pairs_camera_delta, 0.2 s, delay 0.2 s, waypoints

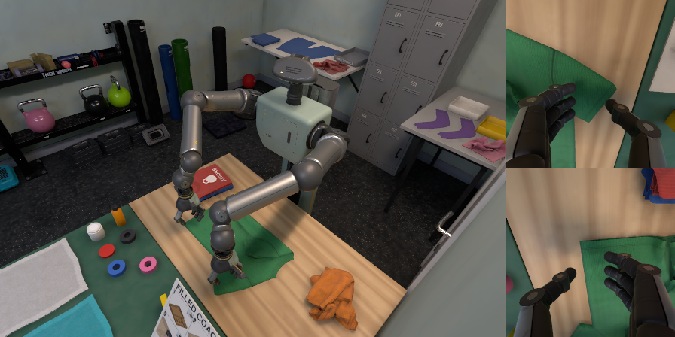R -265 212 1202, -3 75 66, 74 -42 52, 42, tips 0 -31 145, 23 29 147, 0 29 146, -23 28 147. L -100 383 1016, -4 74 67, -74 43 -52, 45, tips 0 32 145, 23 -30 147, 0 -31 147, -23 -31 147. Base. Camera 1824, 3 -75 -66

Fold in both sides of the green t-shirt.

R: position x=+2 y=+4 z=+14 rotation rx=-0.2 ry=+0.2 rz=+0.4 grip=-6 thumb thumb_x=+0 thumb_y=+3 thumb_z=+0 index index_x=+0 index_y=-4 index_z=+0 middle middle_x=+0 middle_y=-3 middle_z=+0 ring ring_x=+0 ring_y=-3 ring_z=+0 | L: position x=-6 y=+12 z=+5 rotation rx=-0.1 ry=+0.4 rz=+0.3 grip=+1 thumb thumb_x=+0 thumb_y=+1 thumb_z=+0 index index_x=+0 index_y=+0 index_z=+0 middle middle_x=+0 middle_y=+0 middle_z=+0 ring ring_x=+0 ring_y=+0 ring_z=+0 | base forward=+0 left=+0 turn_left=+0.0
